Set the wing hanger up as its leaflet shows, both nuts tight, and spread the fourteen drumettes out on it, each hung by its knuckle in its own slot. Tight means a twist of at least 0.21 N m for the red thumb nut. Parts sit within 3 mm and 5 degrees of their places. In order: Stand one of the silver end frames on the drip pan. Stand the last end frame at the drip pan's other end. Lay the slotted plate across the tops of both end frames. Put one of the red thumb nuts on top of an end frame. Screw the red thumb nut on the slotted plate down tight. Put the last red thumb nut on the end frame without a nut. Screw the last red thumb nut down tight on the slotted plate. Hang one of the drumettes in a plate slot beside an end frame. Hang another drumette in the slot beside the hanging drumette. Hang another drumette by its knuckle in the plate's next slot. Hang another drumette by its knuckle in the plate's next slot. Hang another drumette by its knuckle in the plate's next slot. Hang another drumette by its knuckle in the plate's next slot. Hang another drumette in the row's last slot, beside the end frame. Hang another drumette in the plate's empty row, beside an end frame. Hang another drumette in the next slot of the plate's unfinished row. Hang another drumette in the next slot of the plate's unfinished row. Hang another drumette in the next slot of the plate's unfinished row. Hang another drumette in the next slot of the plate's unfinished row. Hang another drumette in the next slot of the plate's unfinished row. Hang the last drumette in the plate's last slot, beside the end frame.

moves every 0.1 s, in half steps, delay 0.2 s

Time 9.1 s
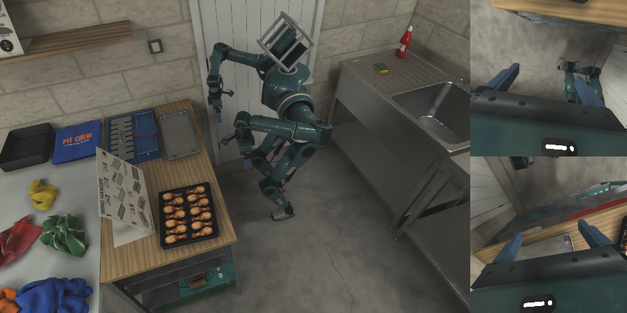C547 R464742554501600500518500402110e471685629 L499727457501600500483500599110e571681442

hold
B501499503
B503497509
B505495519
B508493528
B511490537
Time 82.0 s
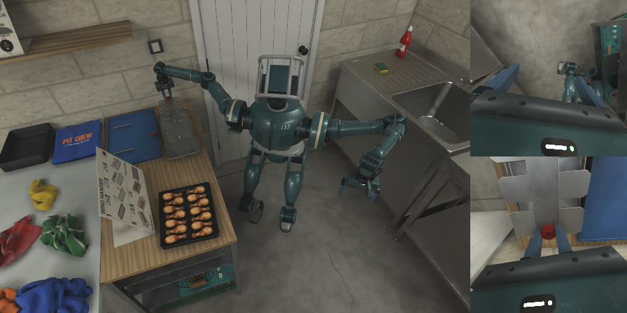C547 R378756622499600501407500464026e450715603 L611745412501600501406500533110e660699468

R500504500500606500500
R500504500500606500500
R500504500499606498500e500502500
R500504500499604498500
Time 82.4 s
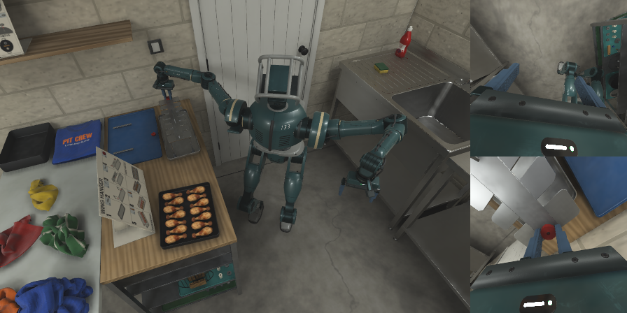C547 R378756622499600501407499537026e451715603 L611745412501600501406500533110e660699468

R499504498499604498500
R499504498500606500500
R499504498500606500500
R499504498499604498500e497504499
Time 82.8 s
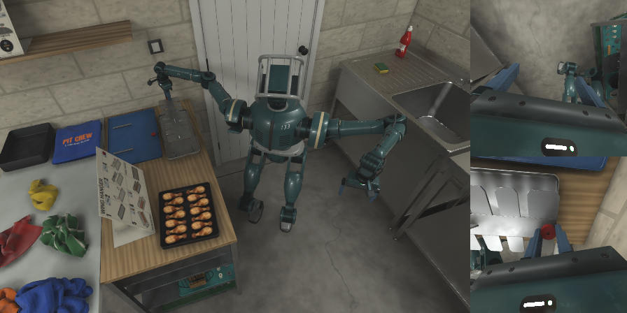C547 R379757622499600500460499591026e451714603 L611745412501600501406500533110e660699468

R497504499497606499500
R497504499500606500500
R499504498500606500500
R499504498500604500500
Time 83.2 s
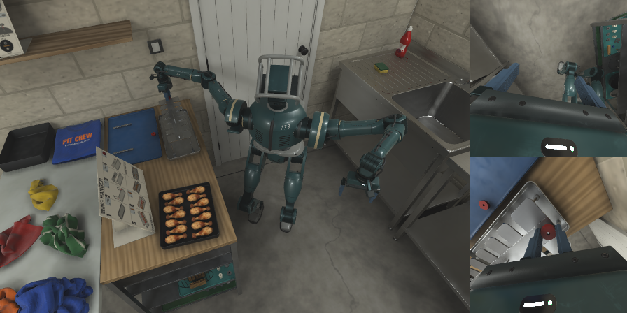C547 R379757622500600500536500593026e450714603 L611745412501600501406500533110e660699468

R498504501500604500500e500502500
R498504501498606501500
R498504501498606501500
R498504501500606500500
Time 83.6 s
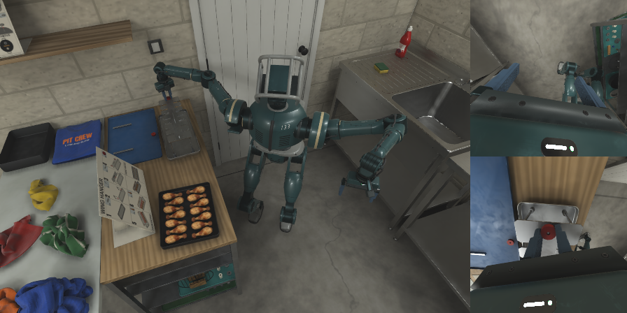C547 R378757622500600501591500542026e451713603 L611745412501600501406500533110e660699468

R498504501500606500500
R499504503500606500500e498498501
R499504503499604498500
R501504502499604498500
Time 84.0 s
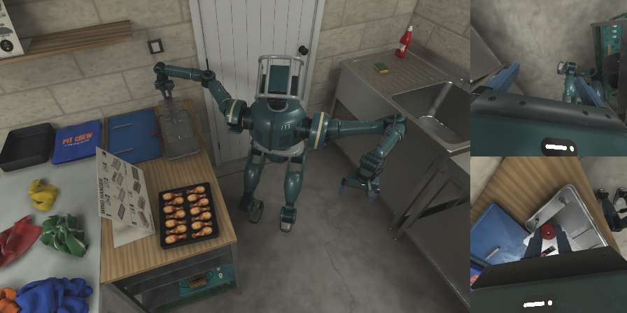C547 R378757622499600500594501465026e451712602 L611745412501600501406500533110e660699468

R500504500499606498500
R501504502499606498500e502500499
R501504502499598498500
R500504500499562498500
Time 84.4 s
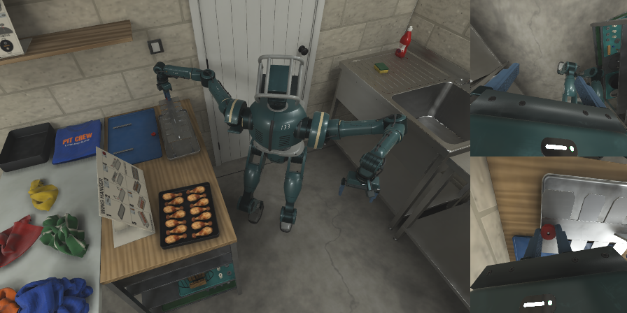C547 R378757622499600501542501409026e451711602 L611745412501600501406500533110e660699468

hold
R502504499500504500500
hold
hold
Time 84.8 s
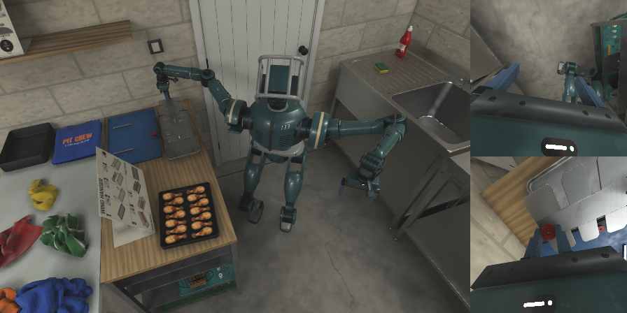C547 R378757622499600501507501400026e451710602 L611745412501600501406500533110e660699468

R500504500497454499514
R500502500499408498511
R500500500500390500500
R500496500501388502500e502510504
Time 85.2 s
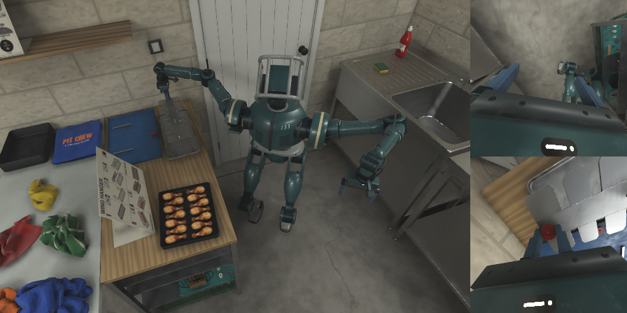C547 R378757622500600500528500404036e450711602 L611745412501600501406500533110e660699468

R502498499501388502500
R502500499500390500500
R501500502500390500500
R500500500500388500500
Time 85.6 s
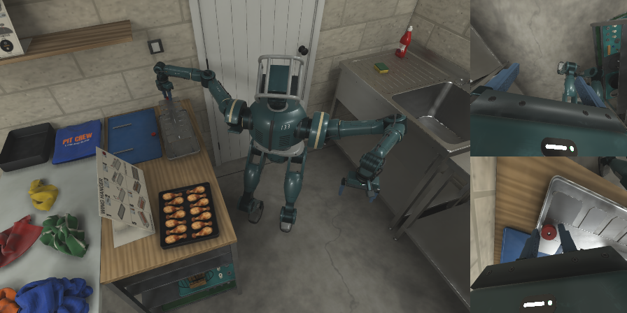C547 R378757622499600500590501456037e451712602 L611745412501600501406500533110e660699468

R500500500500388500500e500508500
R500500500501390502500
R500500500501390502500
R501500502501390502500
